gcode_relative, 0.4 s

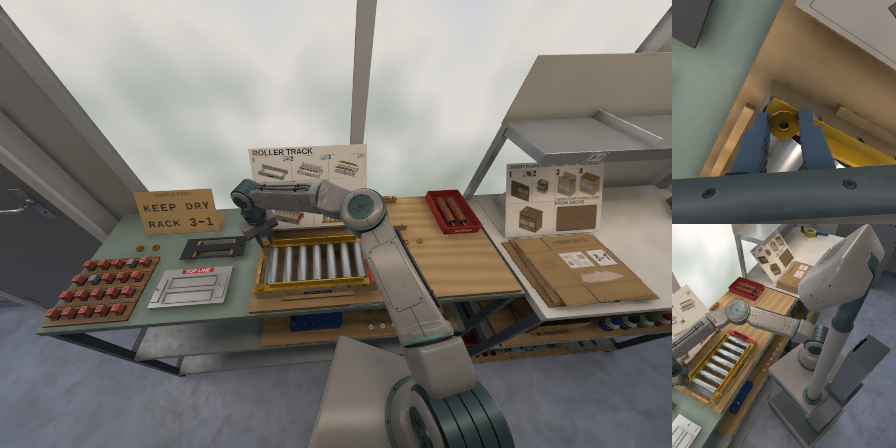R 388 567 91, 0 0 -100, 84 -55 0, 24. Base. Head 18 48. Camera -2 174 735, 64 21 -74, 31 -95 0

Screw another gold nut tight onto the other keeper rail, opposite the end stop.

G91 G1 X0.0 Y0.1 Z0.0 A-0.3 B0.0 C-41.7 S19.4
